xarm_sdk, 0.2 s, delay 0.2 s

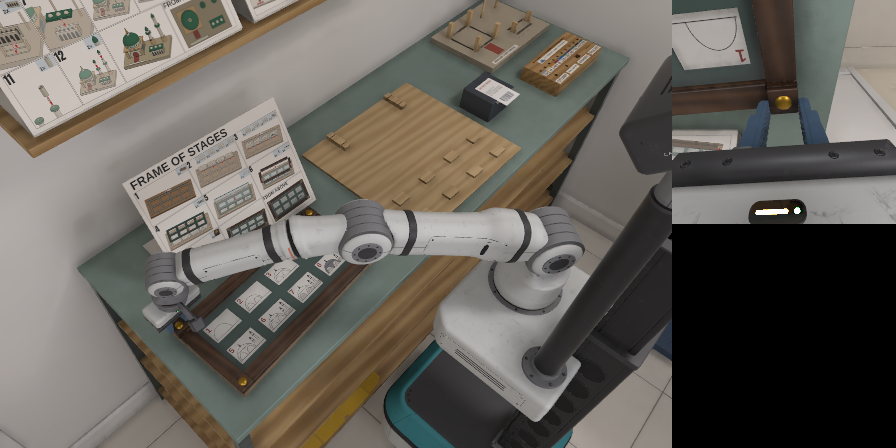R 558 603 52, 16 2 -99, -8 100 0, 31. Base. Camera -80 797 1129, 42 -46 -78, -72 -69 2
arm.set_servo_cartesian([557.9, 602.6, 52.1, 179.7, 9.3, -175.7])
arm.set_gripper_position(238)
base.move(0.0, 0.0, 0.0)

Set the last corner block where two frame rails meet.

arm.set_servo_cartesian([557.2, 602.1, 44.4, 179.7, 9.4, -175.7])
arm.set_gripper_position(146)
base.move(-0.1, 0.0, 0.0)
